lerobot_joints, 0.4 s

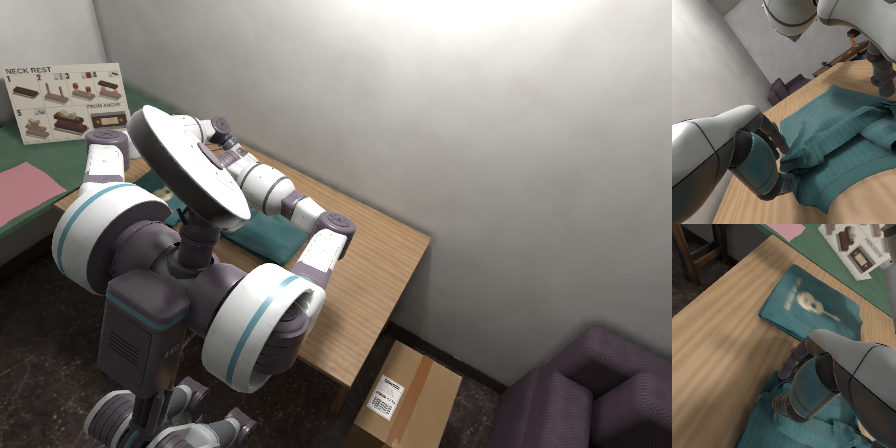R joints 91 -6 -88 81 68 -75 1, 540 342 851, -3 -36 -93, 7 93 -36, 31, tips 21 32 153, 30 84 155, 6 84 155. L joints 86 54 -77 66 138 -70 -96, 753 345 858, 2 -32 -95, -3 95 -32, 35, tips 21 -30 153, 30 -86 154, 6 -86 155. Torso joints 478. Base. Camera -288 -416 2027, 65 24 -72, 48 -86 15
{"right_j1.pos": 91.2, "right_j2.pos": -5.9, "right_j3.pos": -87.9, "right_j4.pos": 81.0, "right_j5.pos": 67.7, "right_j6.pos": -74.9, "right_j7.pos": 0.9, "right_grip.pos": 26, "right_thumb_x.pos": 21.3, "right_thumb_y.pos": 32.3, "right_thumb_z.pos": 153.2, "right_index_x.pos": 29.7, "right_index_y.pos": 83.9, "right_index_z.pos": 154.7, "right_middle_x.pos": 5.9, "right_middle_y.pos": 84.2, "right_middle_z.pos": 154.6, "left_j1.pos": 86.3, "left_j2.pos": 53.8, "left_j3.pos": -77.4, "left_j4.pos": 65.7, "left_j5.pos": 138.1, "left_j6.pos": -70.0, "left_j7.pos": -95.6, "left_grip.pos": 30, "left_thumb_x.pos": 20.9, "left_thumb_y.pos": -30.1, "left_thumb_z.pos": 153.1, "left_index_x.pos": 29.8, "left_index_y.pos": -85.7, "left_index_z.pos": 154.4, "left_middle_x.pos": 5.8, "left_middle_y.pos": -85.6, "left_middle_z.pos": 154.5, "t1.pos": 478.4, "forward.pos": 0.0, "left.pos": 0.0, "turn_left.pos": 0.0}

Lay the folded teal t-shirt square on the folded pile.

{"right_j1.pos": 91.3, "right_j2.pos": -4.5, "right_j3.pos": -85.9, "right_j4.pos": 84.5, "right_j5.pos": 66.2, "right_j6.pos": -72.4, "right_j7.pos": 4.6, "right_grip.pos": 33, "right_thumb_x.pos": 21.3, "right_thumb_y.pos": 28.1, "right_thumb_z.pos": 153.2, "right_index_x.pos": 29.7, "right_index_y.pos": 87.8, "right_index_z.pos": 154.7, "right_middle_x.pos": 5.9, "right_middle_y.pos": 87.2, "right_middle_z.pos": 154.6, "left_j1.pos": 90.9, "left_j2.pos": 55.8, "left_j3.pos": -80.8, "left_j4.pos": 69.3, "left_j5.pos": 133.9, "left_j6.pos": -69.4, "left_j7.pos": -90.8, "left_grip.pos": 37, "left_thumb_x.pos": 21.4, "left_thumb_y.pos": -25.5, "left_thumb_z.pos": 153.1, "left_index_x.pos": 29.8, "left_index_y.pos": -90.1, "left_index_z.pos": 154.4, "left_middle_x.pos": 5.8, "left_middle_y.pos": -90.2, "left_middle_z.pos": 154.6, "t1.pos": 478.2, "forward.pos": -0.1, "left.pos": 0.0, "turn_left.pos": 0.0}
